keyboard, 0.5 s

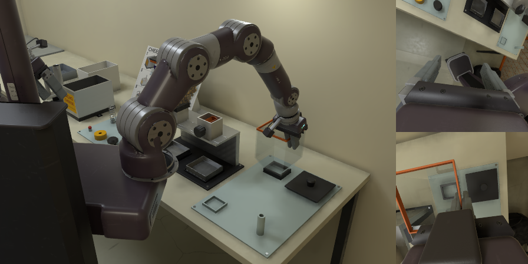R 304 642 1062, 27 92 27, 71 0 -71, 7. L -459 454 1067, 42 90 13, 76 -27 -59, 94. Base. Camera 792, -1 49 87, 100 2 0

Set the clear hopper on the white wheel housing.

R> a5 r38 s1 x7
